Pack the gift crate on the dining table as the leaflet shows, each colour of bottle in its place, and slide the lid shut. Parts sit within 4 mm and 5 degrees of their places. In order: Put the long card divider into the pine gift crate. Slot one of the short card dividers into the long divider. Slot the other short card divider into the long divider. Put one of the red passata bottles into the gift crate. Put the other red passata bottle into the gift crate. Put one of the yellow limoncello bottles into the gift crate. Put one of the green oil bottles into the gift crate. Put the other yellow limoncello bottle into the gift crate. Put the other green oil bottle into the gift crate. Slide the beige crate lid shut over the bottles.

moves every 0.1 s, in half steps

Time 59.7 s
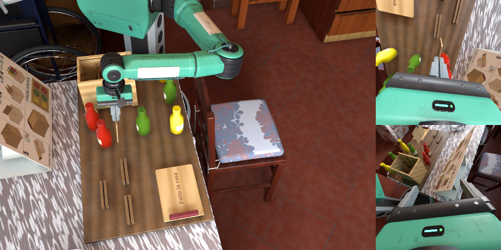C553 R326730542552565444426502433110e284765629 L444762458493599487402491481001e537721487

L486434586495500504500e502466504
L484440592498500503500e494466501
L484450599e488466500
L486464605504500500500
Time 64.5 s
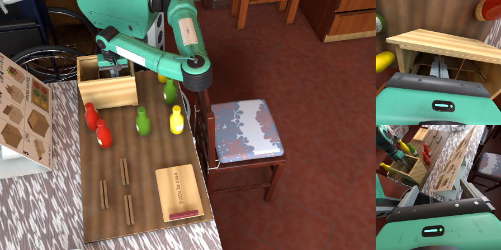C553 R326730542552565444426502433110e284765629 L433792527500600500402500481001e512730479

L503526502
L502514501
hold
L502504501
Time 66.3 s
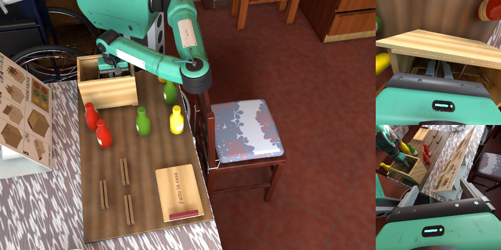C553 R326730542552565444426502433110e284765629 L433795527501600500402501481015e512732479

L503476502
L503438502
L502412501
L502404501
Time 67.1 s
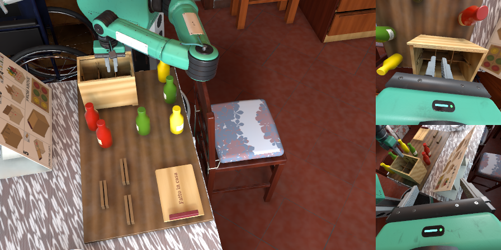C553 R326730542552565444426502433110e284765629 L433771520497600496400497491015e518718481

L497486415483530508500e545500512
L497492415482532505500
L495494414482534505500
L495498414483534504500
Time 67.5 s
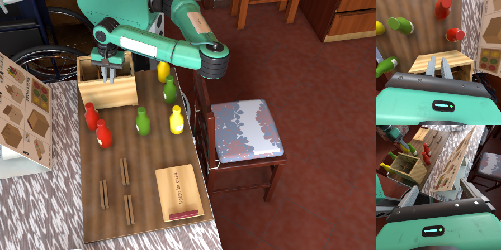C553 R326730542552565444426502433110e284765629 L432769502491599486401493515019e526719483

L495500414482532503500
L496504412482532503500
L497508415483532501500e519506507
L497510420484532499500
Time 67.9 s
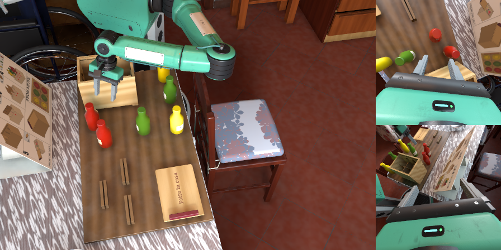C553 R326730542552565444426502433110e284765629 L430770483485596477408495539053e531721485

L497510434485526498500
L498508451489518498500
L501504472493510500500
L502500489
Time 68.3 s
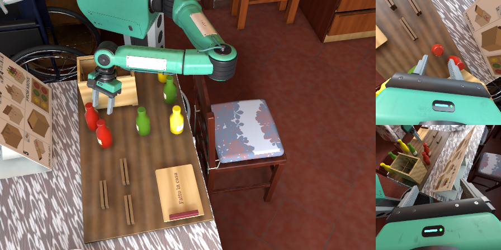C553 R326730542552565444426502433110e284765629 L430772472483595473415500552053e532722485

hold
hold
L502502501
L498520496
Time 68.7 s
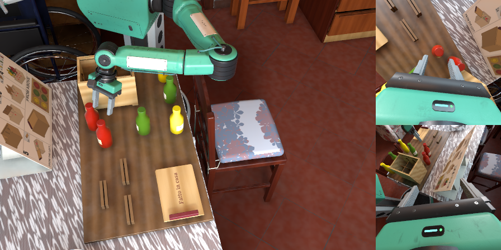C553 R326730542552565444426502433110e284765629 L430772472483594472415500552053e532723485

L495538492
L492546490
L492544490
L494540491
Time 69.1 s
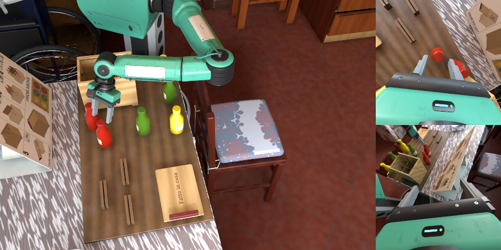C553 R326730542552565444426502433110e284765629 L428782469483595472415500552053e531727484

L495536492
L497530493
L498524496
L499512497
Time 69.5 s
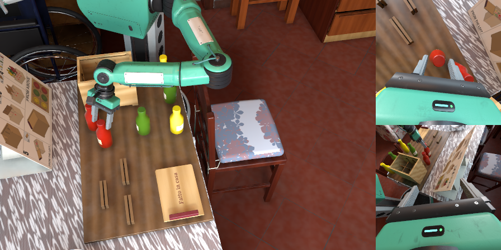C553 R326730542552565444426502433110e284765629 L427788468483594472415500552053e529731484

hold
hold
L502498501500500500460
L502498501500500500460
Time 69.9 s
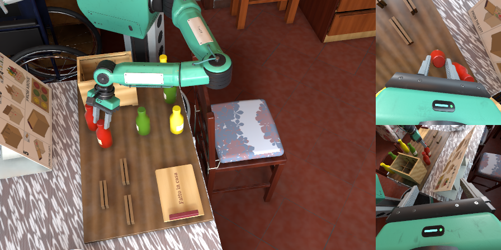C553 R326730542552565444426502433110e284765629 L427788468483594472415500552030e529731484

L502498501500500500461
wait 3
L502486501e501488498
L503472502
L499442509
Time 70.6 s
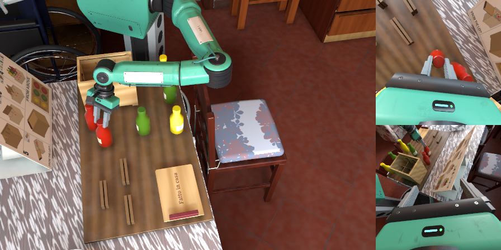C553 R326730541552565444426502433110e284765629 L427786467483595472415500552030e529729484

L497420519500502500500
L493402526499504502500
L491400532499506502500e490448501
L490398534500506500500
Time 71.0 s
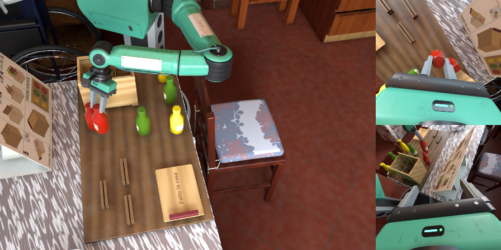C553 R326730542552565444426502433110e284765629 L425768472482595473416500554030e528720484

L490398534498504499500
L489398533498504499500
L489400536499506502500
L486408548
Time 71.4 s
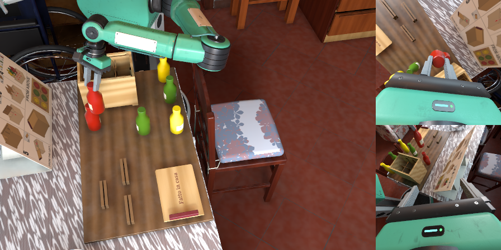C553 R326730542552565444426502433110e284765629 L423747479482595473418500557030e524710484

L481422564500506500500
L475450581500506500500e457454501
L470478592500506500500
L468500598
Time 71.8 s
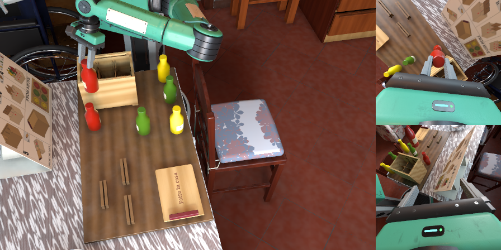C553 R326730542552565444426502433110e284765629 L417736495481595474420500560030e516700484

L470512599500504500500
L474518590499504502500
L478522576500504500500
L486518555500504500500
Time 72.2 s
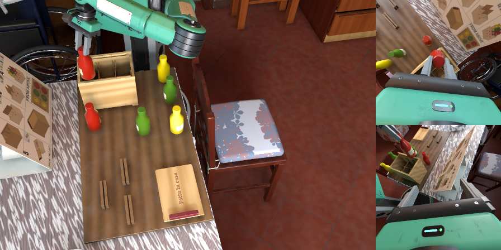C553 R326730542552565444426502433110e284765629 L411740514480594474422500562030e503697483

L491512537
L497504519
hold
hold
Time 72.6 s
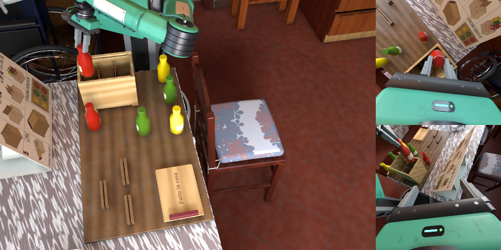C553 R326730542552565444426502433110e284765629 L409742518479594474423500563030e499697483

hold
L504512505498500503500
L505528508494500506500
L506550506
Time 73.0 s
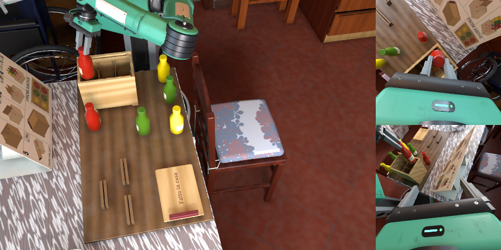C553 R326730542552565444426502433110e284765629 L409746519477593472423500563030e499698483

L503564502
L503576502500500500500e493538488
L502576504
L504576505
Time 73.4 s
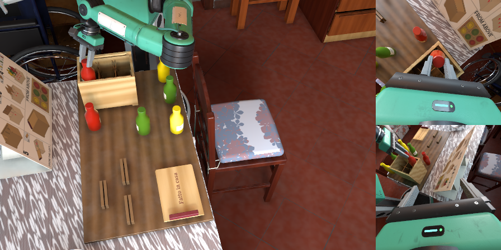C553 R326730542552565444426502433110e284765629 L409763519477593471422500563030e497706480

L502574504
L503568502
L503560502
L503548502
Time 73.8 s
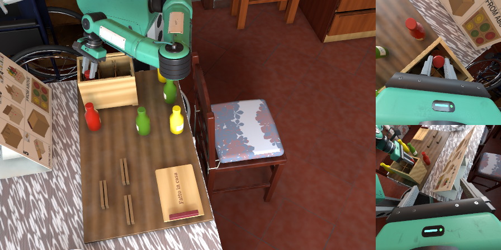C553 R326730542552565444426502433110e284765629 L409777519477593471422500563030e495716478

L503536502e498524496
L503528502e499514497
L503522502
L503512502
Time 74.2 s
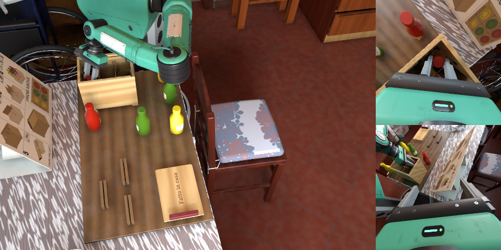C553 R326730542552565444426502433110e284765629 L409784519477593471422500563030e494720478

hold
hold
L503500502500500500510
L502500501500500500505
hold
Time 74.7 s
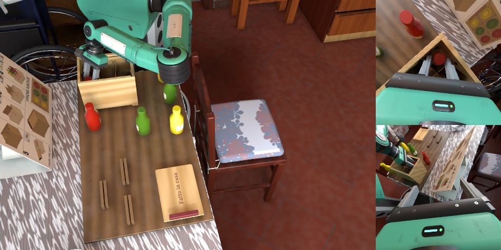C553 R326730542552565444426502433110e284765629 L409784519477593471422500563035e494720478

hold
L503492502
L503458502
L505422496
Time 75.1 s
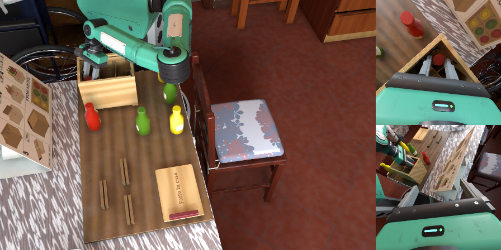C553 R326730542552565444426502433110e284765629 L409781519477593472422500563035e494718478

L510418473500508500500
L517436444501516498500
L525464419504520498500e593496510
L529486409504524498519e594508512
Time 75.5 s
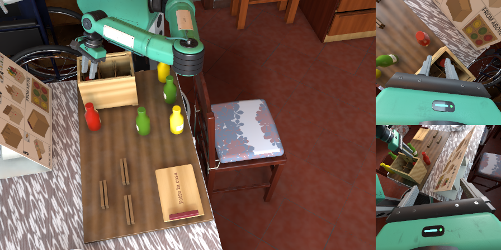C553 R326730542552565444426502433110e284765629 L412768509476594475429500570035e508713480

L529506414502524497500
L523516427501520498500
L515516446501514498500
L513514465500510500500
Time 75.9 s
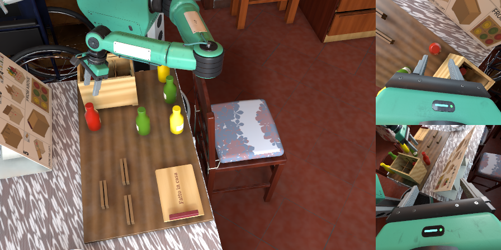C553 R326730542552565444426502433110e284765629 L417770493474595481440500580054e521717482

L508506484
hold
L502498501500500500500
hold
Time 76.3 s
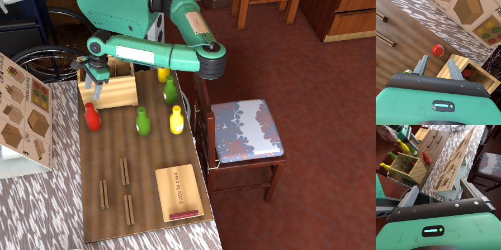C553 R326730542552565444426502433110e284765629 L417771491474595481442500581054e523718482

L502502501
L497520498
L492538495
L488546492
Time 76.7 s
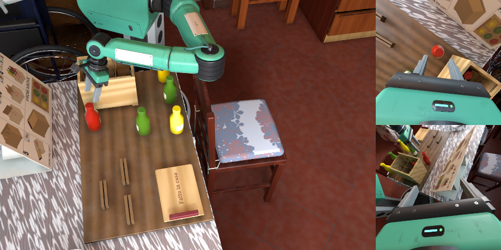C553 R326730542552565444426502433110e284765629 L416775490474595482442500581054e522720482

L488544492
L492540495
L493536496e490514496
L493530496
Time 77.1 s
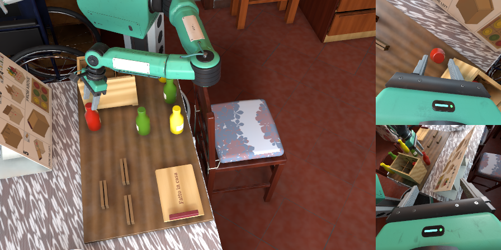C553 R326730542552565444426502433110e284765629 L414784489474595482442500581054e519725481

L495524497
L498512499
L500502500
L502498501
L502498501500500500460
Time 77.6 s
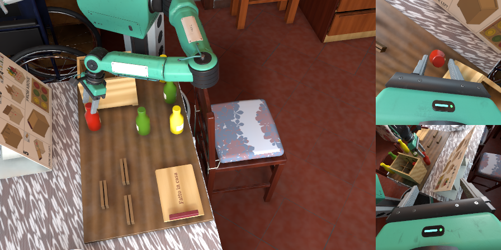C553 R326730542552565444426502433110e284765629 L413788488474595481442500581054e518727480

L503498502500500500460
L503498502500500500460
L502498501500500500468
hold
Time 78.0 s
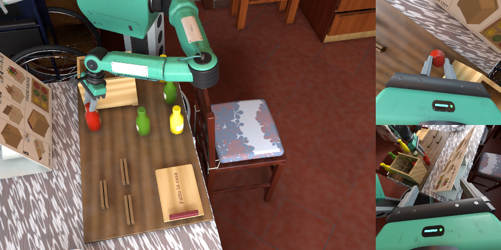C553 R326730542552565444426502433110e284765629 L413788488474595481442500581030e518726480

hold
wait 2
L502488501
L503472502
L501442506500508500500
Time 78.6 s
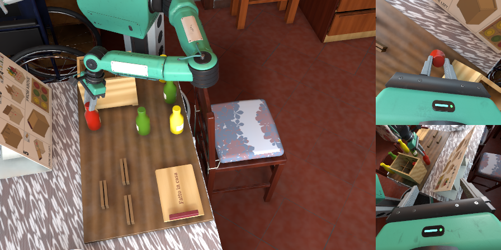C553 R326730541552565444426502433110e284765629 L413786488474595482442500581030e518725480

L501416510498516499500
L501398513499524497500
L501394517501530498500
L500392519501534498500e502448508
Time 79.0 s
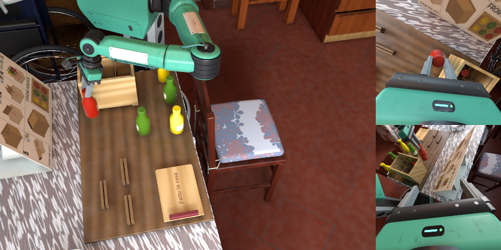C553 R326730542552565444426502433110e284765629 L412767491474596487455500590030e519717481

L500392519499534497500e497448508
L498392518498534499500e493454507
L498396522500534500500e494462506
L498410537502536501500e487466506
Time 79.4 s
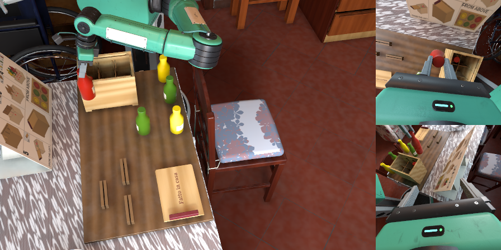C553 R326730542552565444426502433110e284765629 L412745495473596494479500598030e518706483

L495430556502536501500
L492460580499534502500
L489488600499534502500
L489508607501534503500
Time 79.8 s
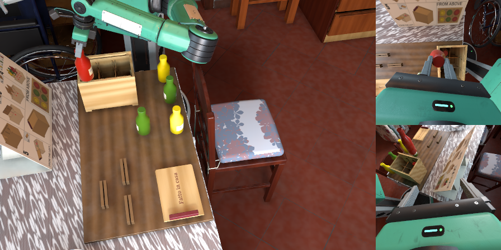C553 R326730542552565444426502433110e284765629 L410736510471596501505500600030e512702483

L488516604502534504500
L489520595502530504500
L492518583501526503500e458500495
L495514563501520503500e469498497
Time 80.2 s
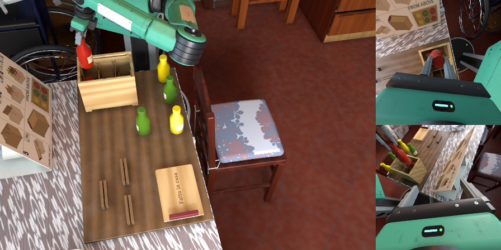C553 R326730542552565444426502433110e284765629 L407740530471595509526499596030e503703481

L498508544501514503500
L500504522
hold
hold
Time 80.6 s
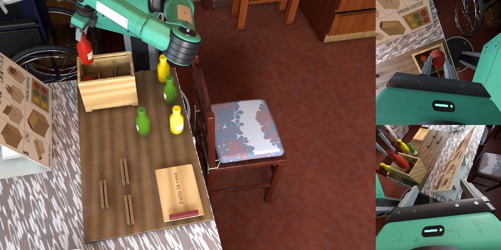C553 R326730542552565444426502433110e284765629 L406742535470595511532499595030e500703481

hold
L502512501
L502530501
L503552502
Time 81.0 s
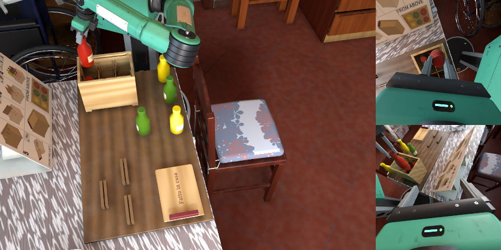C553 R326730542552565444426502433110e284765629 L406746535470595511532500595030e500704481

L503566502
L503574502
L503576502
L503576502
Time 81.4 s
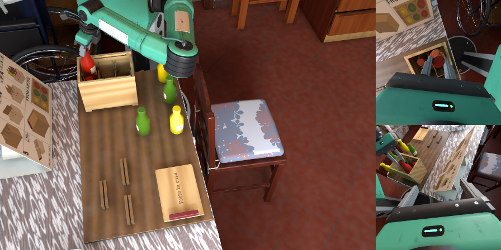C553 R326730542552565444426502433110e284765629 L406763535470595510532500595030e500714479

L503574502e499542494
L503568502e498538496
L503560502e497534498
L503546502
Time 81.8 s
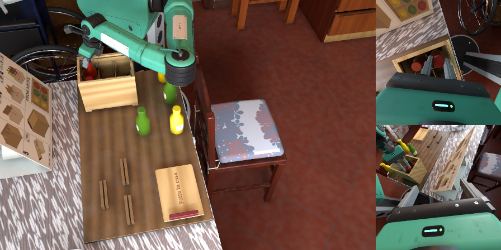C553 R326730542552565444426502433110e284765629 L406777536470595510532500595030e499722478

L503534502
L503528502
L503524502
L503514502
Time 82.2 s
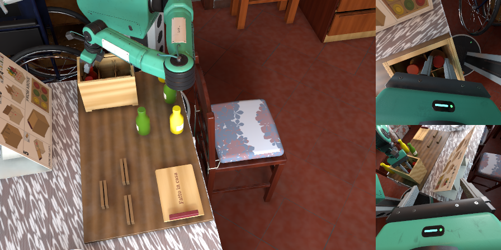C553 R326730542552565444426502433110e284765629 L406784536470595510532500595030e499727478

hold
hold
L502500501500500500510
L502500501500500500505
hold
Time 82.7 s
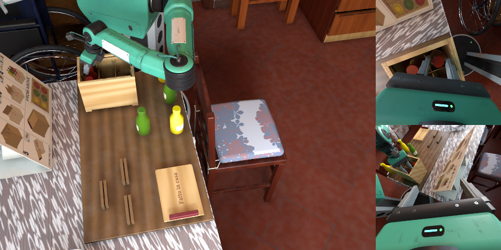C553 R326730542552565444426502433110e284765629 L406784536470595511532500595036e498727478

hold
L502476501
L502438501
L505422489498494499500
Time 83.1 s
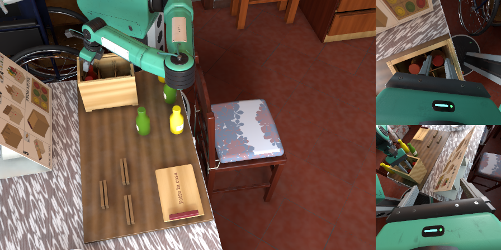C553 R326730542552565444426502433110e284765629 L406778536470595511532500595035e499724478

L508438465499484497500
L513464442500474496500
L516480427499468494500e542480505
L517488421499464494519e541482507
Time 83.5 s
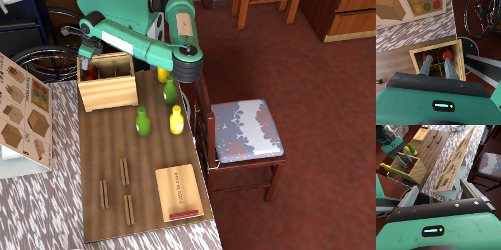C553 R326730542552565444426502433110e284765629 L408769525472596505516499599035e505718479

L515488420498464496500
L515490420498464496500
L515488420498462496500
L517488418497462498500
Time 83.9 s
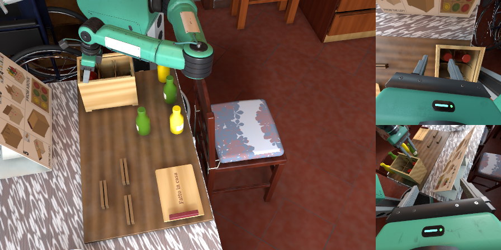C553 R326730542552565444426502433110e284765629 L411767508474597497489500599054e513716480

L517488421498464499500
L517490421498464499500
L515490420497462501500e520492506
L515488420494462501500e517486506
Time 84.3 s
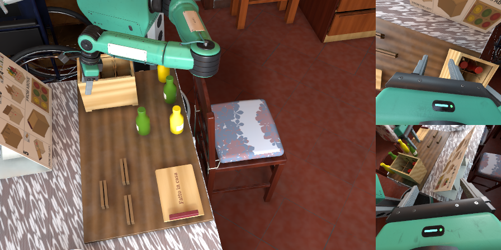C553 R326730542552565444426502433110e284765629 L414765491477597489463501593054e518715481

L517486421496464502500
L517488421496464502500
L518488419496462502500
L517488418496462502500
